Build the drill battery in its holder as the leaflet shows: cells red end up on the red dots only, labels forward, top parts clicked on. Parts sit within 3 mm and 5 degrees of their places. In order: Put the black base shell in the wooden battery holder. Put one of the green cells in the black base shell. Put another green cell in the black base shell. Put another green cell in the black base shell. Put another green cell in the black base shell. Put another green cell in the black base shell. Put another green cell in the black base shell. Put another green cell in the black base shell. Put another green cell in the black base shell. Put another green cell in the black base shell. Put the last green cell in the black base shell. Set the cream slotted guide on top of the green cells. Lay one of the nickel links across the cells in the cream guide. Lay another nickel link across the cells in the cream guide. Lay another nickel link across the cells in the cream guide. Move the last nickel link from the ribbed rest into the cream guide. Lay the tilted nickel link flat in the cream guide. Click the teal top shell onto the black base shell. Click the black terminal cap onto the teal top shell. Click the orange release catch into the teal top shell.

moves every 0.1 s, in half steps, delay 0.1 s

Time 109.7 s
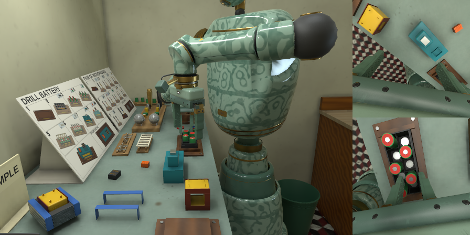C517 R506590489498597476400499502031e486566566 L505564419500600500452500588110e569502385

hold
R500486500500502500500
R502462501
R502436501501504498500
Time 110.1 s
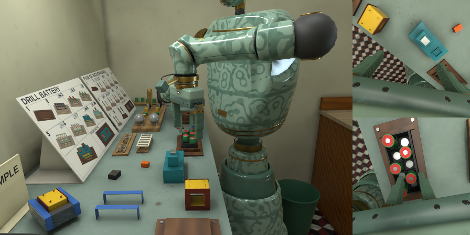C517 R506588489498597476400499503030e485565565 L505564419500600500452500588110e569502385

R500412500502508496500
R497398501502512496500e424402451
R496394505504514497500e428388455
R482400514504514495500e439388480
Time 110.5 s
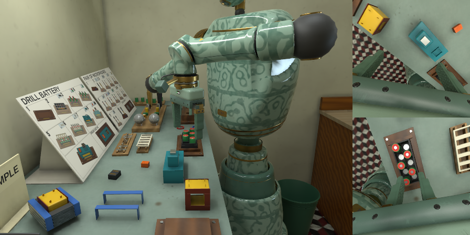C517 R506569490498597477400500510030e471550557 L505564419500600500452500588110e569502385

R460412528504516495500e449402518
R440434542504516495505e465432554
R423462554504514495500e482466584
R415484562504514495500e495488599
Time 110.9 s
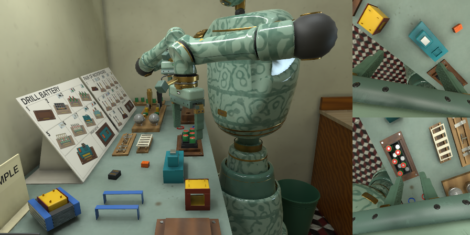C517 R496552497498598479402502521035e460529560 L505564419500600500452500588110e569502385

R414496565504514497500e505498602
R417500572504514497500e515500604
R423500579504514497500e523498601
R431500585504514497500e529496598
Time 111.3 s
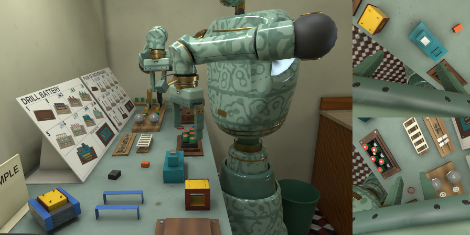C517 R477551511499598482405505531035e461528582 L505564419500600500452500588110e569502385

R438500590505514498500e534492596
R444500595504514500500
R451500599504512500500
R458502602505514498500
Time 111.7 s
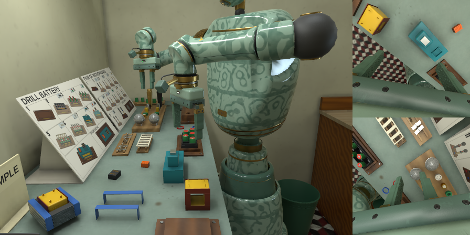C517 R464551531499599484409505541035e469526603 L505564419500600500452500588110e569502385

R466502605504514497500e565464593
R474500601503512499500
R485500592503512499500
R493498585504510497500e573350565
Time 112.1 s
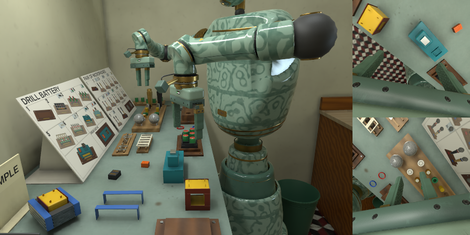C517 R457551553499599486414506550035e482517624 L505564419500600500452500588110e569502385

R497498590505510498500e580320542
R499496601504512500500e590350525
R499496610502514501500
R501498611503514499500
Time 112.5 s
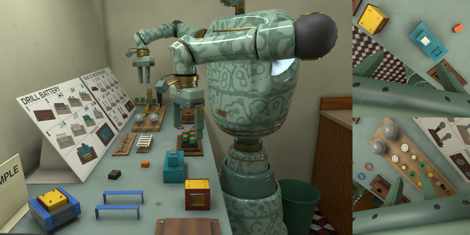C517 R456551574499599489418505557035e500484634 L506564419500600500452500588110e569502385

R504498608503512499500
R504498608503512499500
R504498608504512497500
R502500607504512497500
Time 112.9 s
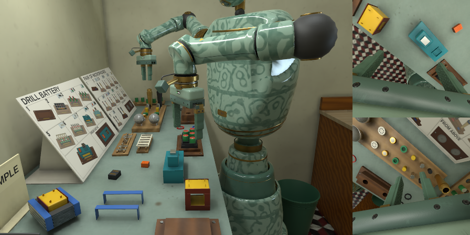C517 R457551599498599490424505565035e517473636 L505564419500600500452500588110e569502385

R502500607505514498500e534498507
R503500605505514498500
R503500605504512497500
R502500607504512497500
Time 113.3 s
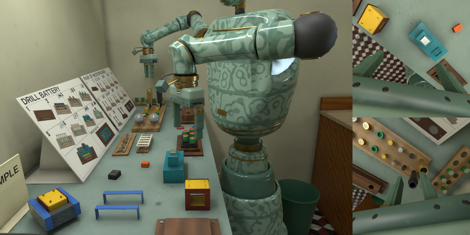C517 R457551622499600492432505573035e525472637 L505564419500600500452500588110e569501385

R502500607504512500500
R502502607504512500500
R503516601505514498500
R501538591505516498500
